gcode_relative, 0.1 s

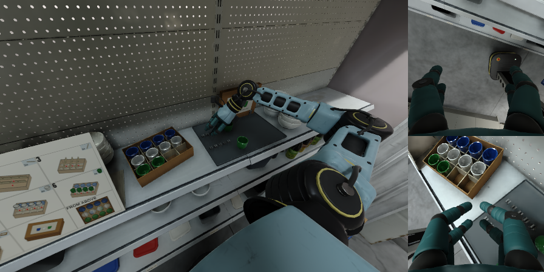R 435 -385 149, 38 46 -80, 59 -79 -18, 12, tips 18 -14 131, 19 14 131, -19 14 131, -19 -14 131. L 342 440 125, 0 0 -100, 0 -100 0, 112, tips 19 66 131, 19 -66 131, -19 -66 131, -19 66 131. Base. Head -42 43. Camera 113 -55 543, 54 -49 -69, -67 -74 0

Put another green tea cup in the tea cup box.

T1 G91 G1 X-9.4 Y-22.9 Z-0.1 A-0.2 B0.4 C-0.5 S11.6
